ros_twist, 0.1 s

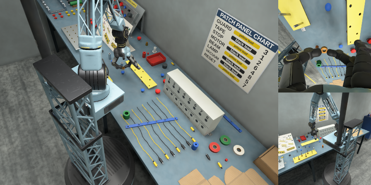R 416 162 188, -2 -14 -99, 85 -53 5, 15, tips 0 -21 158, 30 100 174, 0 17 160, -30 107 171. Base. Camera -343 -671 1228, 49 43 -76, 71 -70 6

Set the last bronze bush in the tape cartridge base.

twist: {linear: {x: -0.116, y: 0.232, z: -0.075}, angular: {x: 0.01, y: 0.00, z: 0.27}}
gripper: {position: 0.000}
thumb: {thumb_x: 0.000, thumb_y: 0.000, thumb_z: 0.000}
index: {index_x: 0.000, index_y: 0.000, index_z: 0.000}
middle: {middle_x: 0.000, middle_y: 0.000, middle_z: 0.000}
ring: {ring_x: 0.000, ring_y: 0.000, ring_z: 0.000}
cmd_vel: {linear: {x: 0.000, y: 0.000}, angular: {z: 0.00}}
